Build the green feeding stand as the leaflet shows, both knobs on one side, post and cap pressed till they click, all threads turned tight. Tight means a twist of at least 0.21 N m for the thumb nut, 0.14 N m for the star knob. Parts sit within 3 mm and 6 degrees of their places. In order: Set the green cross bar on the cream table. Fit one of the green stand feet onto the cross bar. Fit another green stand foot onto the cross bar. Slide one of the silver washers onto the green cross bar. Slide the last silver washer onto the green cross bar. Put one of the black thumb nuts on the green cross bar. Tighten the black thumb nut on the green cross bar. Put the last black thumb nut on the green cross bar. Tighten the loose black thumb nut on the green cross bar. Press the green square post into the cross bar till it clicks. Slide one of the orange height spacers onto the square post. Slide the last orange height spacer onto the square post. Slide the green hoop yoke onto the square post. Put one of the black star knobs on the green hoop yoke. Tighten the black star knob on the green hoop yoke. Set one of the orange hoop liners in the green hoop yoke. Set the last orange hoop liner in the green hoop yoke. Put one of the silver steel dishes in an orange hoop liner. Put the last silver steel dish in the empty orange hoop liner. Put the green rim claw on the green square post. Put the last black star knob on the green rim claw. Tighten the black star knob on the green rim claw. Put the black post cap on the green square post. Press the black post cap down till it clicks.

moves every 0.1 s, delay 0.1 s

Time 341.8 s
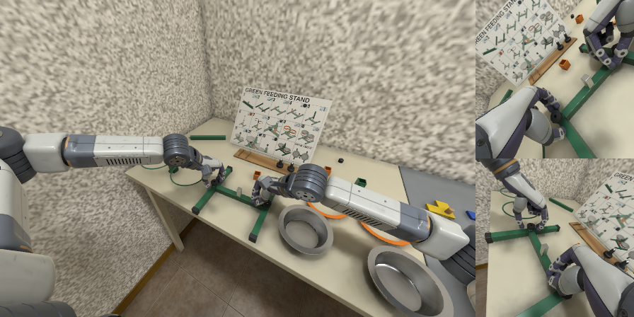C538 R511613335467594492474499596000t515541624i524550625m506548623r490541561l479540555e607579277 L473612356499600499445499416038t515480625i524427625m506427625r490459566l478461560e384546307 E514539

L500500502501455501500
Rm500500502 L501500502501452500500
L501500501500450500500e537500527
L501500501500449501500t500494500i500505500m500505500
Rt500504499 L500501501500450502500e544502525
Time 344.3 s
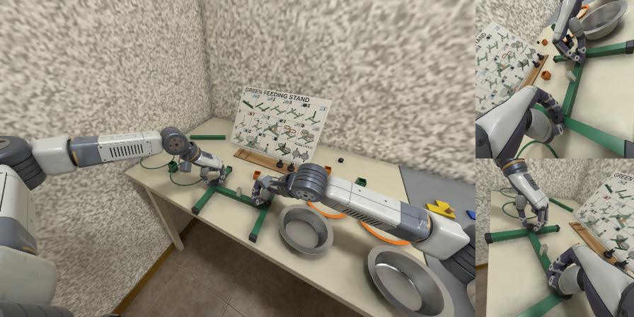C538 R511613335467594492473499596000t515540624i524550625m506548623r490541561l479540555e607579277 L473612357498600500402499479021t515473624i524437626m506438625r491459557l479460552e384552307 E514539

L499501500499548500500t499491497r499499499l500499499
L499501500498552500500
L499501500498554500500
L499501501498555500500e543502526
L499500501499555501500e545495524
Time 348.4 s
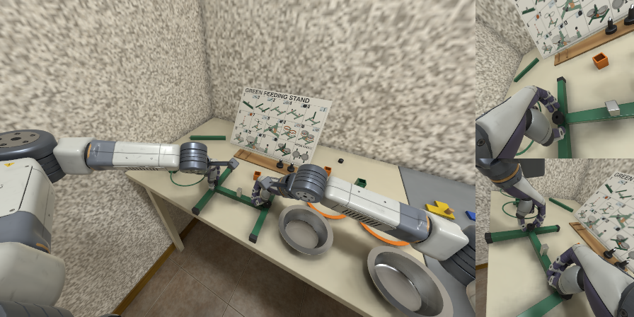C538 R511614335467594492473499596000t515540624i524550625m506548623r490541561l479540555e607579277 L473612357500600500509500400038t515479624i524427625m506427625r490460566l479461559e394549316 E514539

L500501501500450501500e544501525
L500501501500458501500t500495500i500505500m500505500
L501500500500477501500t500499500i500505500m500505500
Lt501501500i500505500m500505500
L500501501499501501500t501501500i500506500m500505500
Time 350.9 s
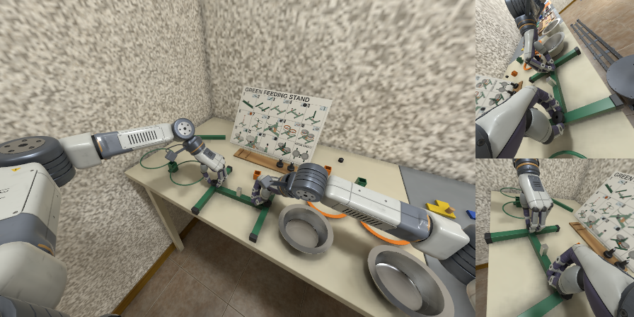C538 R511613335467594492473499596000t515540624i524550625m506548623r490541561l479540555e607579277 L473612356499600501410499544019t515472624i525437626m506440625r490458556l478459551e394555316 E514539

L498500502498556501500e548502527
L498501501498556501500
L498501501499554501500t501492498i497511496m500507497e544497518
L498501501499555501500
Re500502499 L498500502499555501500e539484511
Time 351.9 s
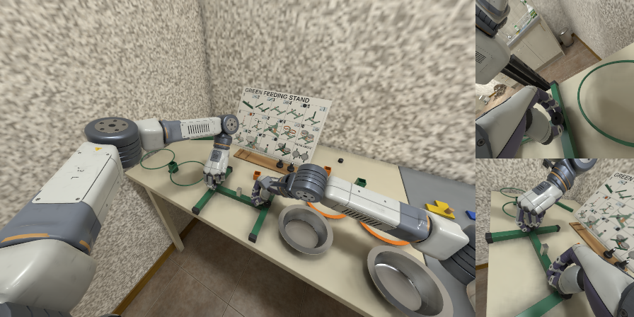C538 R511614335467594492473499596000t515541624i524550625m506548623r490541561l479540555e607579277 L473613356500600500533500594020t513474624i524439625m506440625r490457556l478459551e425550329 E514539

Lt502494499i499505499m500503499
L499500502500499501500t500499500i500501500m500501500
L499500502500498501500t500502500i500498500m500498500
L499500502500498501500t500504500i500496500m500496500
L499501502500489501500t501508500i500490499m500489500r500501502l500501501
L500501501500470501500t502505500i500490499m500488499r500501504l500501503
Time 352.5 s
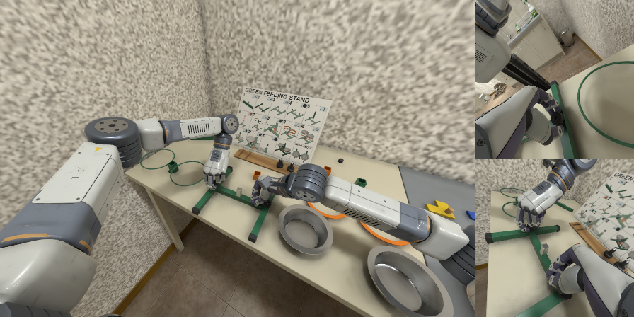C538 R511614335467594492473499596000t515541624i524550625m506548623r490541561l479540555e607579277 L473613356499600500530500595027t513477624i524435626m506436625r490458556l478459551e424551329 E514539

L501500500500455500500t502501500i500494500m501491500l500501503e475503494
L500500500500451500500m501497500r500501506l501501505
L500500501500451500500m500501500
L500500501500450500500r500501505l500500503e460499483
L501500501500449500500m500501500r500500502l500500502
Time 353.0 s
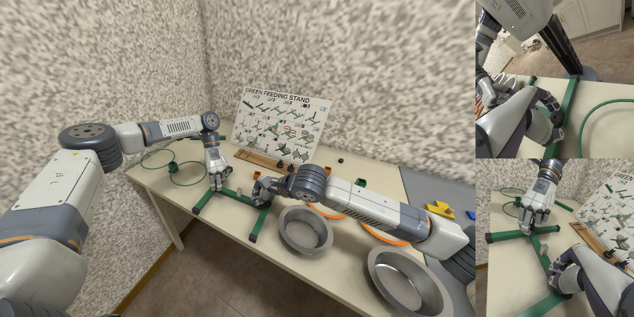C538 R511614335467594492473499596000t515541624i524550625m506548623r490541561l479540555e607579277 L473613356498600500450499586038t515480624i524427626m506427625r490460564l479461557e407552323 E514539

L501500500501450500500r500500502l500500502
L501500500501450500500e460493475
Rt500503499 L500500501501450499500
L500500501501453499500
L501500500500458499500e480484482
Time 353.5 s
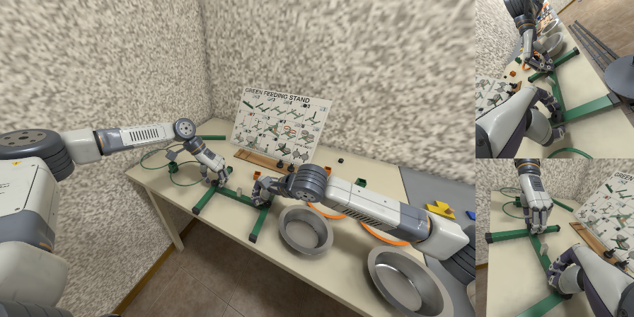C538 R511614335467594492473499596000t515541624i524550625m506548623r490541561l479540555e607579277 L473613357498600500401498510038t515479624i524427626m506427625r490460566l478461559e387549310 E514539

L501500500500462500500
L501500500500464500500
L501500500500467500500
L501501500500468500500e499497498
L501501501500466501500e498511500
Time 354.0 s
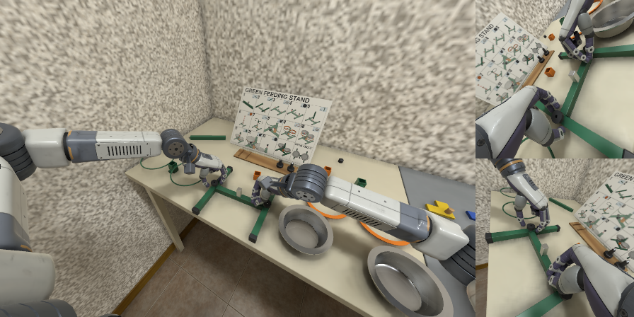C538 R511614335467594492473499596000t515541624i524550625m506548623r490541561l479540555e607579277 L473613357499600499417498445038t515479624i524427626m506427625r490460566l478461559e384542306 E514539

L500501501501463501500e500522503
L499500502501459500500e504525507
L500500503501455500500
L500501502501451500500
L501501501501450501500
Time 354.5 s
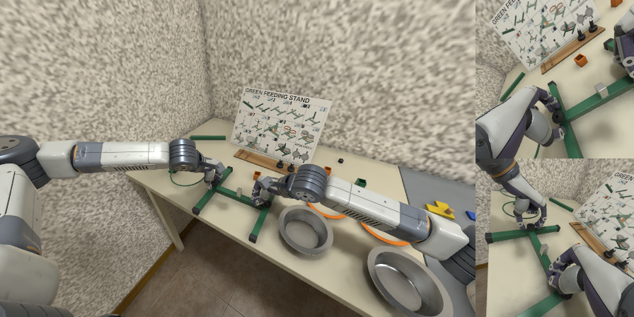C538 R511614335467594492473499596000t515541624i524550625m506548623r490541561l479540555e607579277 L473613357499600499477499403038t515479624i524427626m506427625r490460566l478461559e389551312 E514539

L501501501500450501500t500496500i500506499m500504500e542500528
L501500501500450501500i500506499
L500500501500455501500t500496500i500505500m500504500
L500501500500473501500t500496500i500503500m500504500
Lt500501500i500504500m500504500
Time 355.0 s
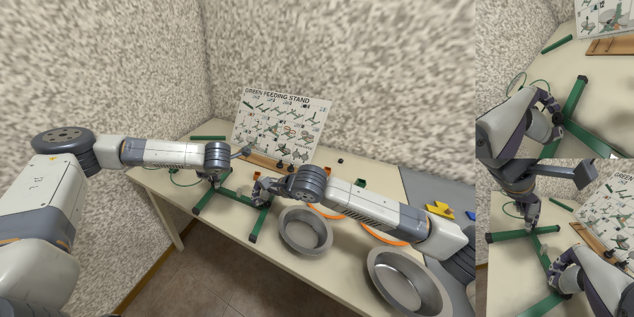C538 R511614335467594492473499596000t515541624i524550625m506548623r490541561l479540555e607579277 L472613357500600500559500420029t514476624i524433625m506432625r490460566l478461559e407553323 E514539

L500501501499500501500i500504500m500504500
Li500504500m500504500
Rt500504499 L501501501499501500500i500504500m500504500
L501501500499507500500t501500500i500504500m500504500
Rt500503499 L501501500499526500500i499500500m500504500e480495490
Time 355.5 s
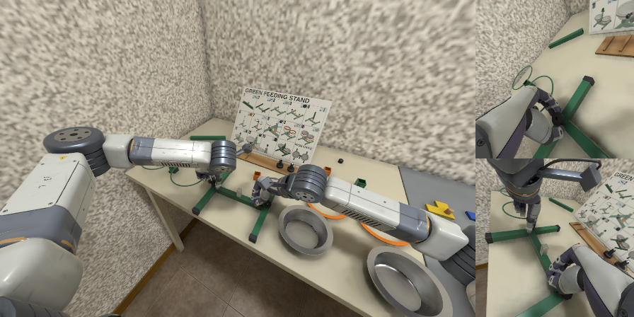C538 R511614335467594492473499596000t515541624i524550625m506548623r490541561l479540555e607579277 L472613357499600500560500420024t514477624i524439625m506438625r490460566l478461559e406553323 E514539

L500501501500545500500i500499500m500505500
L501500500500554499500t500496500i499503500m500501500e456495473
L501500500499554499500t501491499i499506499m500501499r500500498l501500499
L502501500499550499500t501488498i499508498m500503498r500500497l501500497
L502501499499547499500i499508497r500500497e474495478
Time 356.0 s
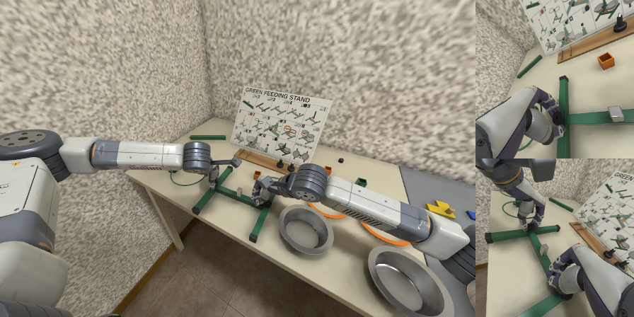C538 R511614335467594492473499596000t515540624i524550625m506547622r490541561l479540555e607579277 L473612357498600499479499402021t515475624i524437626m506441625r490460565l479461558e387550310 E514539

L501501499499543499500m500504498r500500497l501500498
L501501500500538499500r500500497l501500498
L500500501500536500500r500500497l500500498
L500500501499535500500r500500497l500500498
L500501501499535500500
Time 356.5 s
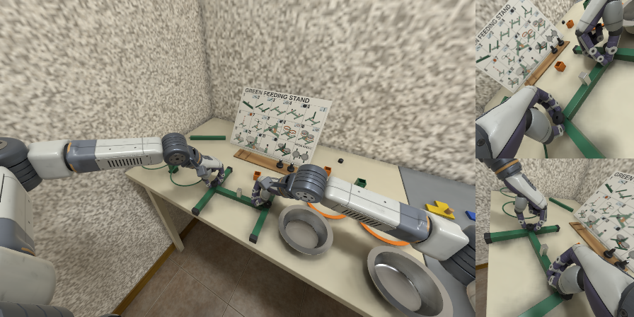C538 R511614335467594491473499596000t515540624i524550625m506547622r490541561l479540555e607579277 L473613357498600500418498443020t516474624i524437626m506441625r490460561l479460554e382550306 E514539

L500500501499535499500r500499497l500499498e507512507
Re500503499 L500500501499539500500e511524510
L499501500499546500500
L499501500498551500500t499492497i498510497r500499499l500499499
L499501500498554500500
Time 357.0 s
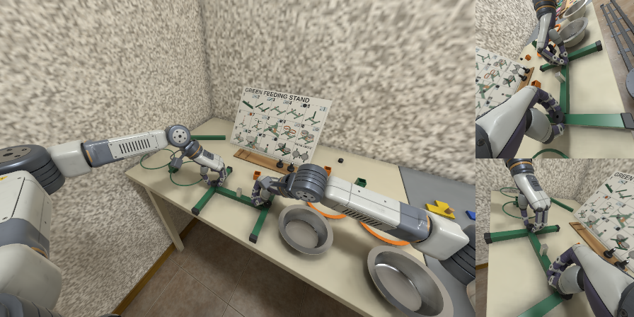C538 R511614335467594491473499596000t515540624i524550625m506547622r490541561l479540555e607579277 L473613357499600501401499516020t516473624i524436626m506441625r490459557l479459552e390558313 E514539

L498501500499555500500
L498501501499555501500t499493499r499499499e546500526
L497500501499555501500e547494524
L497500502499555501500
L497501502499555502500e542491515
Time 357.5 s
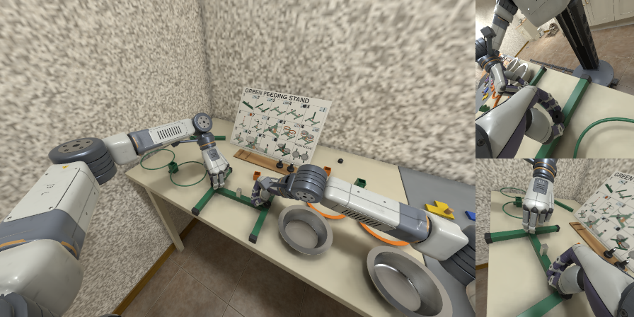C538 R511614335467594492473499596000t515540624i524550625m506548623r490541561l479540555e607579277 L473613356500600501462499593020t514472624i524436626m506440625r490458556l478459551e413559325 E514539

L497501502499555502500e539477513
L497500502499544502500e529472507
L497500503499523502500
Rt500504499 Lt503492498r500499499
L498500502500501501500
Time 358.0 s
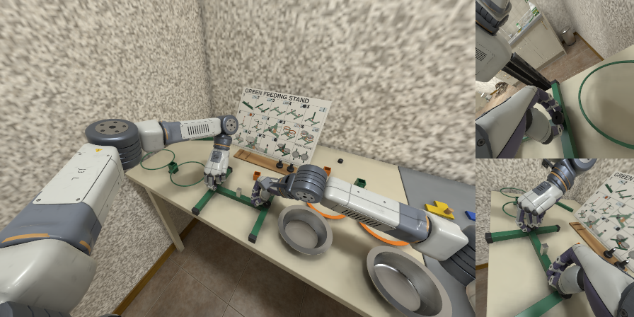C538 R511614335467594492473499596000t515541624i524550625m506548623r490541561l479540555e607579277 L473614356500600500533500595020t513473624i524438626m506440625r490458556l478459551e425551329 E514539

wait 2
Lt502495499i499505499m500503499
L498500502500499501500t500499500i500501500m500501500
L498500502500498501500t500502500i500498500m500498500
L498500502500495502500t500504500i500496500m500496500
L499501501500478502500t501508500i500489499m500488500r500501502l500500502e492500498
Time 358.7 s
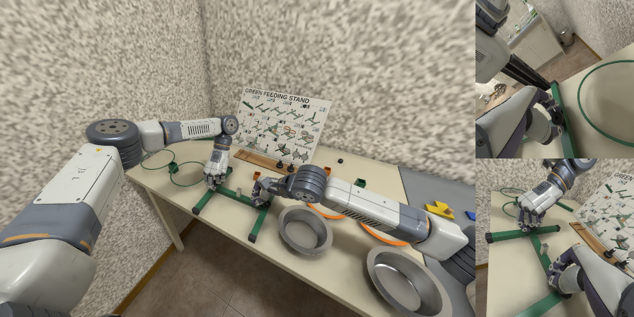C538 R511614335467594492473499596000t516541624i524550625m506548623r490541561l479540555e607579277 L473613356500600500531500595023t512475624i524436626m506438625r490457556l478459551e424551329 E514539

L500501501500460501500t502505500i500491499m500488499r500502504
L500500501500452500500t502501500i500495500m500492500r500501503l501502505
L500499500500450500500m500498500r500501506l500501503e464501489
L500500500500450501500l501502504
L501500500500450500500r500501505e459499482
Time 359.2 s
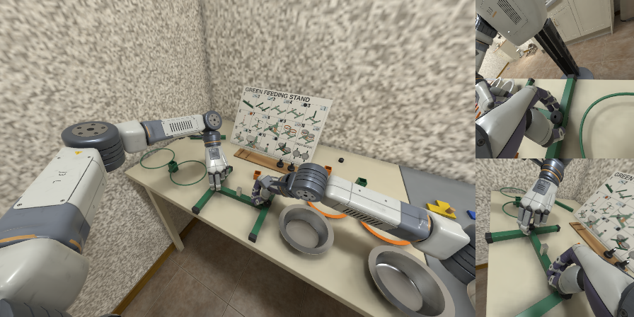C538 R511614335467594491473499596000t516541624i524550625m506547622r490541561l479540555e607579277 L473613356499600500456499590038t514479624i524427626m506426625r490459562l478460556e409551323 E514539

L501500500500450500500r500500502l501501503
L500500501500450500500r500500502e461495477
L500500500500450500500
L501500500500451500500e467489475
L501500500501455500500
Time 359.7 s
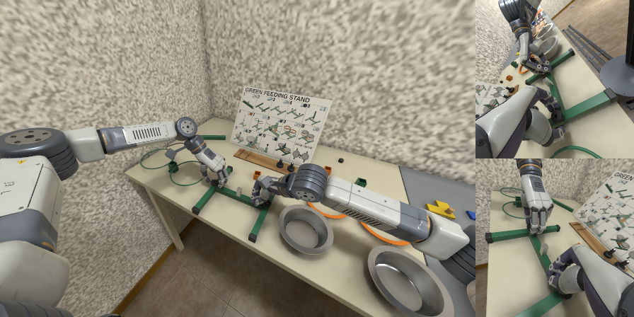C538 R511614335467594491473499596000t516541624i524550625m506547622r490541561l479540555e607579277 L473613357498600499402498518038t514479624i524427626m506427625r490460566l479461559e389548312 E514539

Rt500503499 L501500500501460500500e485481485
L501500500500464499500
L501500501500466499500
L500501501500468500500
L501501500500469501500e498504499
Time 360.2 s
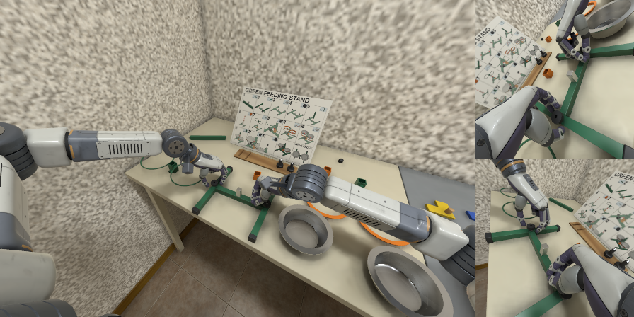C538 R511614335467594492473499596000t516541624i524550625m506547622r490541561l479540555e607579277 L473613357499600499414499449038t514479624i524427626m506427625r490460566l479461559e384540306 E514539

L501501500500466501500e499520502
L500501502501463500500e500526504
L499500503501459500500e509521510
L500500502500454500500
L501500502501451501500
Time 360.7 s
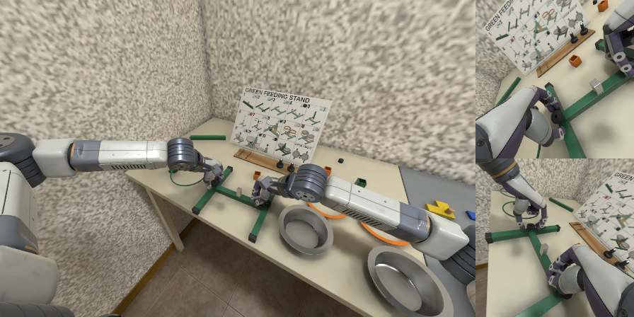C538 R511613335467594492474499596000t516540624i524550625m506547622r490541561l479540555e607579277 L473613357499600499467499406038t514479624i524427626m506427625r490460566l479461559e388549311 E514539

L501500502501450501500
L500501501500450501500t501496500i500506499m500504500e540500526
L500501500500451501500
L501500500500462502500t500496500i500505500m500504500
L501501501499482501500t500497500i500504500m500504500
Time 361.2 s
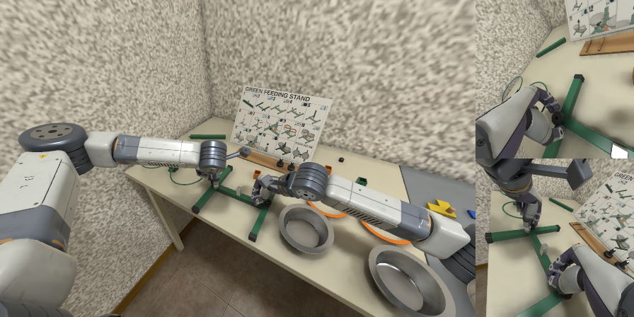C538 R511612335467594492473499596000t516541624i524550625m506547622r490541561l479540555e607578277 L472611357500600500555500416030t515476624i524432625m506430625r490460566l479461559e407550323 E514539

L500501501t500497500i500504500m500504500
L499501500500501501500t500502500i500505500m500504500
L500501501500502501500i500504500m500504500
Li500504500m500504500
L501500501499513500500i500499500m500504500
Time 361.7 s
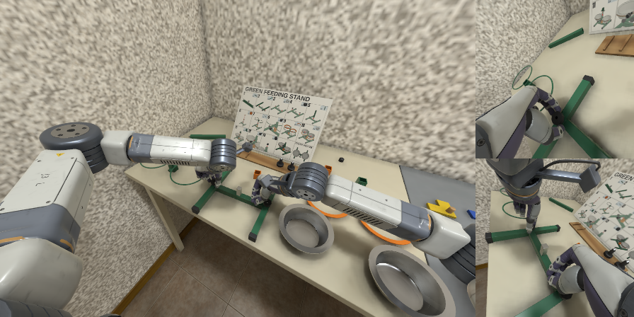C538 R511613335467594492473499596000t516541624i524550625m506547622r490541561l479540555e607578277 L472612357499600500561501421025t515477624i524438625m506436625r490460566l479461559e407550323 E514539

L501500501499535500500m500504500e472494486
L501501500499550499500m500504500
L501501499499554499500t501496500i499504500m500500499e455497472
L501501500500553499500t501491499i499506499m500502499r500500498l500499498
L502500500500549499500t501488498i499509498m500503498r500500497l501500497e469496475
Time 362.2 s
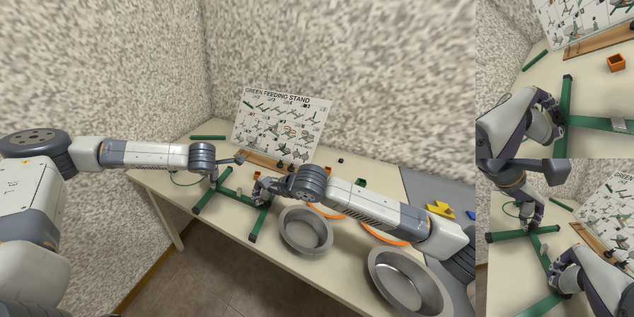C538 R511614335467594492474499596000t516540624i524550625m506547622r490541561l479540555e608579277 L473613357498600499491499400022t515475624i524436626m506440625r490460566l479461559e389550312 E514539

L502501499499546499500r500500497l501500497
L502501499499541499500r500500497l501500497e488494488
L501500500500537499500r500500497
L501500500500536500500t502491498r500500497l500500498
L500501500499535500500r500500497l500500498
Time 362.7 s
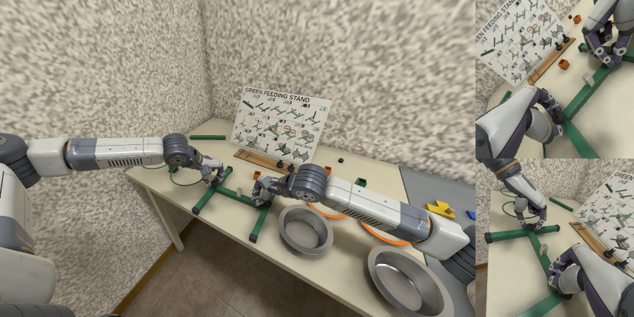C538 R511614335467594491474499596000t516540624i524550625m506546622r490541561l479540555e607579277 L473613357499600499423499437020t514474624i524437626m506440624r490460561l479461555e382548306 E514539

L500500501499535500500
L501500500500536499500t501492498r500499497l500499498e506519508
Re500501499 L500501500500542500500e513529512
L499501500499549500500t500495499i498507498m500501500l500499499
L499501500499553500500r500499499l500499499
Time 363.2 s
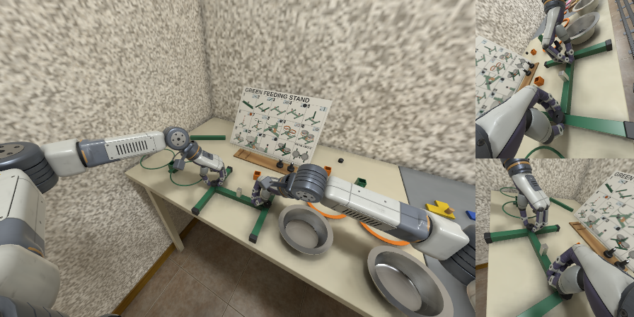C538 R511614335467594491474499596000t516540624i524550625m506547622r490541561l479540555e607579277 L473613357498600500400498504020t516473624i524436626m506441624r490459557l479460552e389558311 E514539

L499501500499554500500t500494498i498509497m500502499
L499501500499554500500t500493498m500504498r499499499l500499499e543503526
L498501500500556501500i499510497r499499499e547494526
L497500501500555501500r500499499
L497500502500555501500e542494516
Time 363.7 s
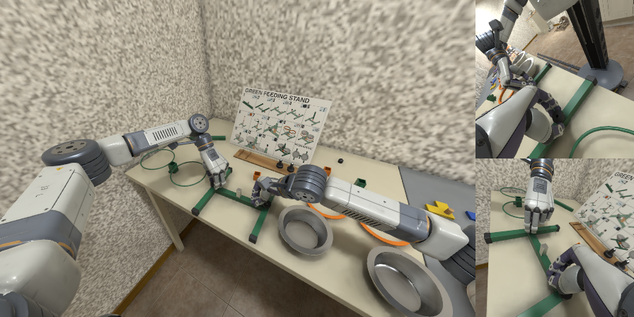C538 R511614335467594491473499596000t516540624i524550625m506547622r490541561l479540555e607579277 L473613356500600500452500587020t515472623i524436626m506440624r490458556l478458551e411559324 E514539

Re501503498 L497501502500555502500t501492498i498511497m500505498r500499500e540485514
Re501503498 L497500503501553502500e536471510
L496500503501537502500e524473506
hold
Rm500502502 L496500504501503502500
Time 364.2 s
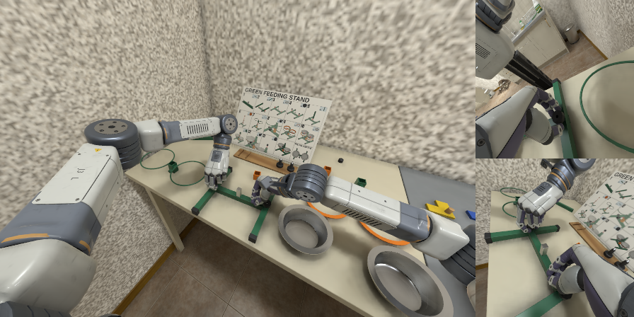C538 R511614335467594491473499596000t516540624i524550625m506547622r490541561l479540555e607579277 L473613356500600499532501595020t514473623i524437626m506441624r490457556l478458551e425550329 E514539

hold
hold
Li499509498m500504499
L497500503501499501500t501496499i499504499m500502499
Lt500501500i500499500m500499500
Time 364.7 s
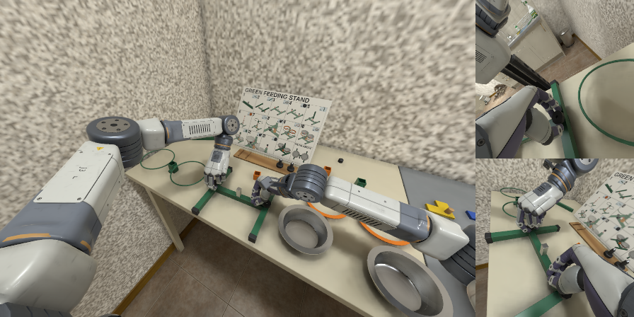C538 R511614335467594492473499596000t516540624i524550625m506548622r490541561l479540555e607579277 L473613356500600499533501594020t514474623i524437626m506441625r490457556l478458551e425550329 E514539

L497500503501498501500t500502500i500498500m500497500
L497500503501495501500t500504500i500496500m500496500
L498501503501478502500t501507500i500490499m500488500r500502502l500501502
Rt500504499m500501502e500502499 L498501502501460502500t501504500m501487500r500503504l500501503e478503495
L499500502501452501500t501501501i500495500r500502506l501502506
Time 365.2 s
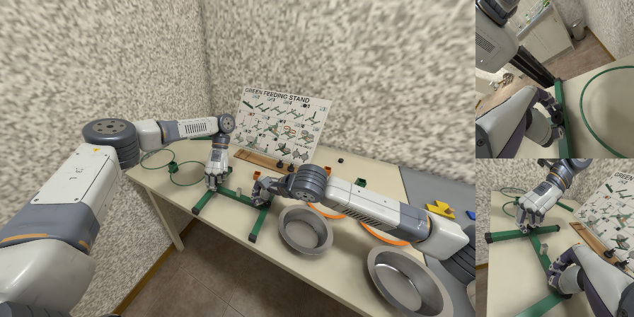C538 R511614335467594491473499596000t516541624i524550625m506547622r490541561l479540555e607579277 L473613356499600500501500600037t514480624i524427625m506429625r490459558l478459552e420551328 E514539

Re500502499 L500499501501451501500m501498501r500501505l500500504e463500488
R502507499 L500500501501450501500i500501500l500500502
L500500501501450500500r500500502l500500502e457498481
L500501501501449500500r500500502
L499501501501450500500r500500502e461493477
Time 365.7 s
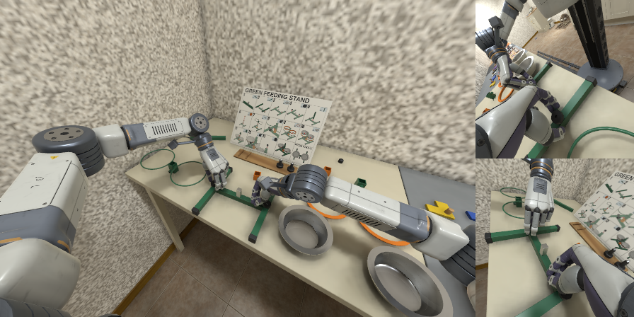C538 R511615335467594491473499596000t516541624i524550625m506547622r490541561l479540555e607579277 L473614356498600500420499560038t514479625i524427626m507427626r490460564l478460558e400552319 E514539

L500500501501450500500r500500502l501500501
L500499501501451500500l501500501
L500500501501456500500e476486480
Rm500502502 L501501500501461499500l500501501e485479485
L501500500500464499500
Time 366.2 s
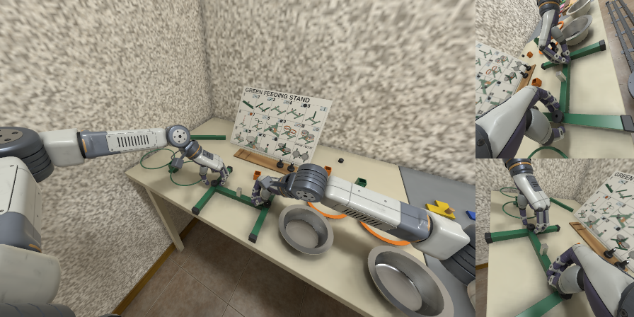C538 R511614335467594491473499596000t516541624i524550625m506547622r490541561l479540555e607579277 L473613357498600500402498478038t514479625i524427626m507427626r490460566l479461559e386544308 E514539

L500500500500467500500
L500501501500468501500e499491497
L501501501500468501500e498504499
L501501501500465500500e497520501
L500500502501462500500e499526504
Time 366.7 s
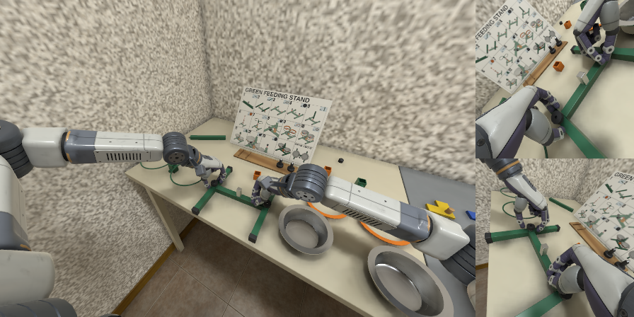C538 R511614335467594491473499596000t516541624i524550625m506547622r490541561l479540555e607579277 L473613356499600499434498425038t514479625i524427626m507427626r490460566l478461559e384543307 E514539

L500500502501459500500e508520510
L500501502501454500500
L501501502500451501500
L501500502500451501500
L501500501500450501500t501495500i500506500m500506500e543500527
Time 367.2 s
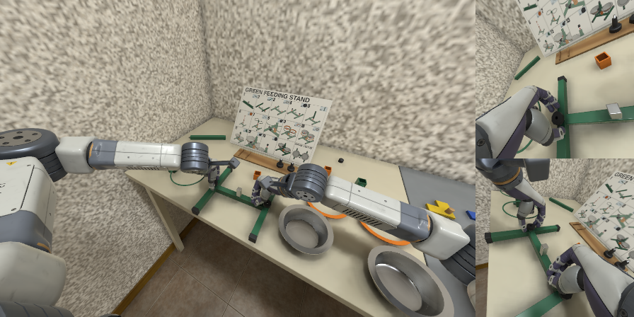C538 R511614335467594491473499596000t516541624i524550625m505547622r490541561l479540555e607579277 L473613357500600499513499401038t514479625i524427626m507427626r490460566l478461559e395550316 E514539

L500501500500450501500
L500500500500461502500t500495500i500506500m500506500
Lt500501500i500506500m500506500
Lt500501500i500506500m500506500
L500501501i500506500m500506500
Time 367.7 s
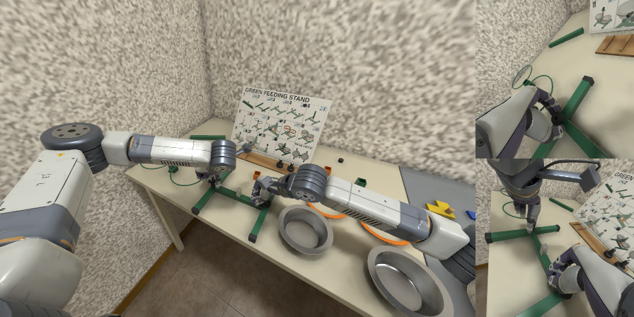C538 R511614335467594491473499596000t516541624i524550625m505547622r490541561l479540555e607579277 L472613357499600500562500421025t515476625i524437626m507437626r490460566l478461559e408551323 E514539

L501501501500501500500i500506500m500506500
L501501501500502500500i500501500m500504500
L501501500499513500500t501493499i499503499m500502499
L502501500499531500500t501488497i499504498m499503497r500500498l501499498e476494488
L501501501499545499500t501486497i499507498m499505497r500500497
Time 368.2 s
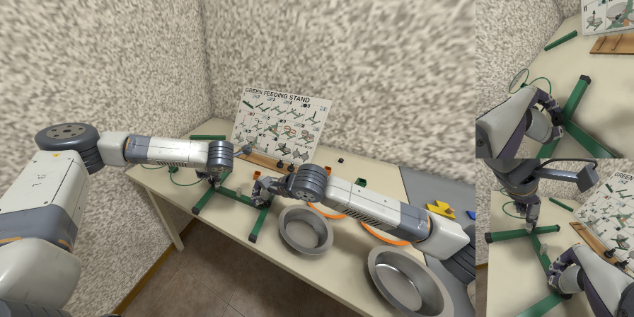C538 R511614335467594491473499596000t516541624i524550625m505547622r490541561l479540555e607579277 L472613357499600499542500409021t515475624i524439626m506439626r490460565l479461559e403549321 E514539

L501501501500550499500t500488497m500506497r500500497l501500497e460497475
L500500500500550499500i498507498r500500497l500500498
L500501500499549500500r500500497l500500498
L500501500499547499500r500500497l500500498e476496479
L500500501500541499500
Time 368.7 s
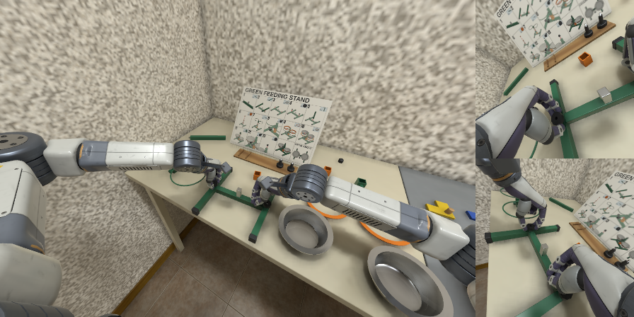C538 R511614335467594491473499596000t516541624i524550625m505547622r490541561l479540555e607579277 L473614357498600499453498412020t516474624i524439626m506440625r490460561l479460555e385549308 E514539

L500501501500537499500r500499497l501499498
L499501501499536499500
L499500501499535500500t498489498r500499498l500499498
L499500502499534500500
L499501502499537500500
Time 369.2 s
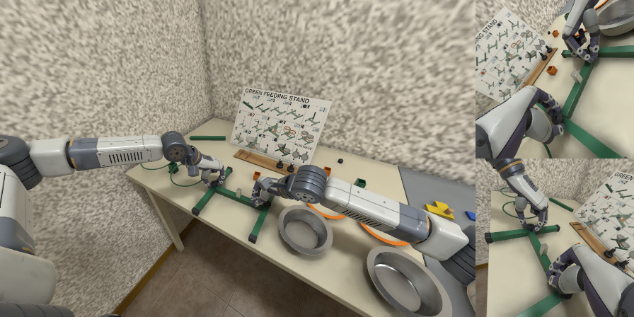C538 R511615335467594491473499596000t516541624i524550625m505547622r490541561l479540555e607579277 L473614357498600500408498461020t516474624i524438626m506439625r490459558l479459552e383549307 E514539

L499501501499540500500r499499499l500499499
L499501501499543500500
L499501501498546500500
L498501501498549500500t497491498i499510497r500499499
L498501501498550500500
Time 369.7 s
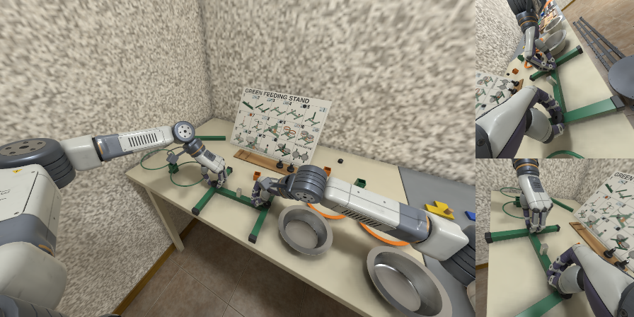C538 R511615335467594491473499596000t516541624i524550625m505547622r490541561l479540555e607579277 L473614356499600500409499541020t515473624i524438626m507438626r490458556l478458551e394556316 E514539

L498501502499550500500e542504525
L498501502499550501500
L498501501499550501500
L499501501499550501500e541497516
L499501502499550501500
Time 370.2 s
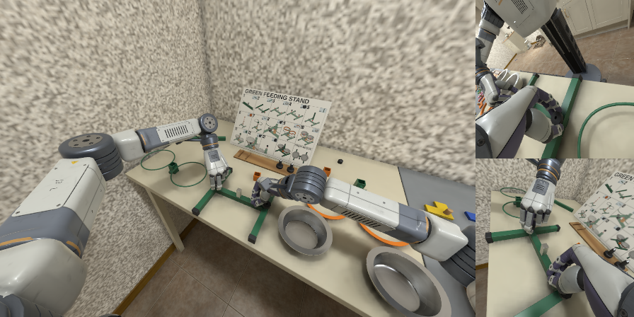C538 R511615335467594492473499596000t516541624i524550625m505547622r490541561l479540555e607579277 L473615356500600501479499598020t513473624i525439626m507438626r490458556l478458551e415557326 E514539

Re500503500 L499501502499550501500t502491497i498508497m499508497e535484510
L499501502499539502500e526480506
L499500502499519502500
hold
hold
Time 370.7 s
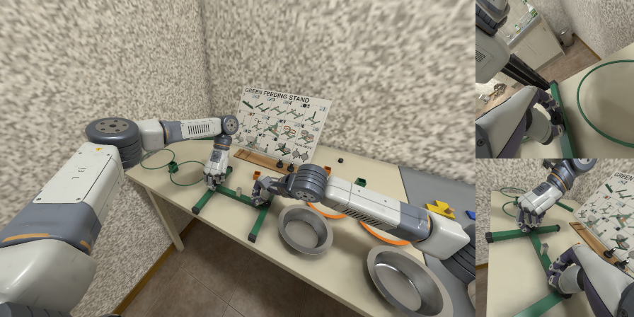C538 R511614335467594492473499596000t516541624i524550625m505547622r490541561l479540555e607579277 L473613356500600500533500594020t513474624i524440625m506439625r490458556l478458551e425551329 E514539

L500500501
Lt501495499i499503499m500503499
L500500501500499501500t500499500i500499500m500499500
Lt500502500i500498500m500498500
L500500501500498500500t500504500i500496500m500496500
L500501501500486500500t501509500i500488500m500489500r500501502l500501501
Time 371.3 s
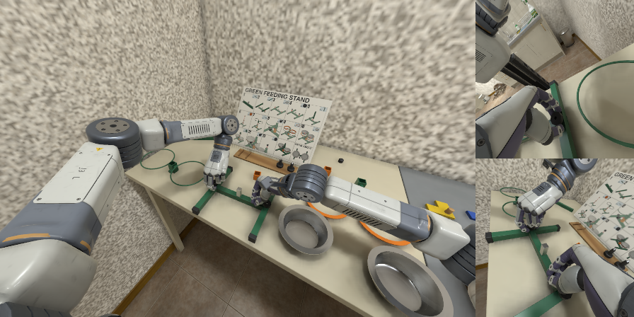C538 R511614335467594491473499596000t516541624i524550625m505547622r490541561l479540555e607579277 L473613356499600500531500595025t513476624i525437626m506436626r490458556l478458551e425551329 E514539

L500501501500465501500t501505500m500488499r500503503l500500503
Re500502499 L500500501500451501500t501501501i499493500m501493500r500501506l500501504e471503492
L500500501500447500500t501498500i499499500m501499500r500501504
Re500502499 L501500501501446500500r500500503l501503504e457499484
L501500500501446500500r500500502l501502503
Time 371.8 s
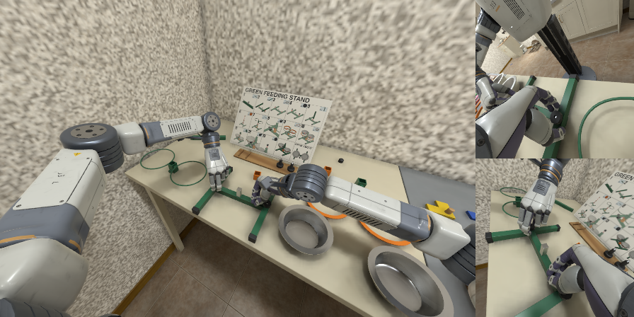C538 R511614335467594491473499596000t516541624i524550625m505547622r490541561l479540555e607578277 L473614357498600500449499586038t515479624i524427626m507426625r490460562l478460556e409552324 E514539

L501500500500446500500m500501500r500500502l501501503e454497476
L500500501500445499500r500500502
L500500501501447499500r500500502e462490474
L501500500501451500500r500500502
L501500500501455500500e477483480
